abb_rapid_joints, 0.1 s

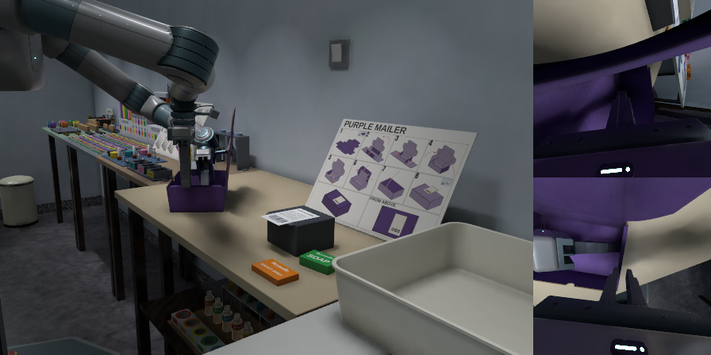R joints 72 25 -100 111 -113 79 -75, 485 -60 92, 0 2 -100, -26 -96 -2, 18. L joints 52 26 -86 78 110 -45 10, 540 -46 18, -17 -76 -63, -21 -60 77, 0. Torso joints 820. Base. Camera 312 -1297 386, 31 92 -22, 95 -32 0
T_ROB_R: MoveAbsJ [71.8,25.3,-100.5,111.5,-112.6,78.5,-74.9], vmax, fine, tool0;
T_ROB_R: g_MoveTo 17.8;
T_ROB_L: MoveAbsJ [51.5,25.5,-85.7,78.0,110.1,-44.6,9.7], vmax, fine, tool0;
T_ROB_L: g_MoveTo 0.0;
Set_torso [819.8];
Set_base [0.0,0.0,0.0];

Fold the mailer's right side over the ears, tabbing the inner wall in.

T_ROB_R: MoveAbsJ [71.9,25.1,-100.9,111.6,-112.9,79.5,-73.9], vmax, fine, tool0;
T_ROB_R: g_MoveTo 18.2;
T_ROB_L: MoveAbsJ [52.2,25.4,-86.6,78.6,109.0,-44.4,11.1], vmax, fine, tool0;
Set_base [0.0,-0.2,0.0];
